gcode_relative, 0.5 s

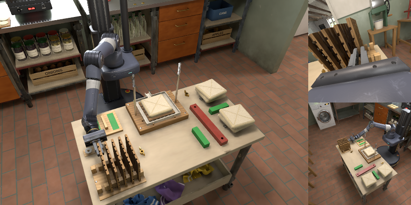R 796 -297 96, 100 0 0, 0 -100 0, 10. Base. Camera 1467 -333 1055, -64 31 -70, 42 91 1

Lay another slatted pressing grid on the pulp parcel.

G91 G1 X-30.1 Y-0.2 Z71.3 A-0.6 B2.3 C-0.6 S0.3
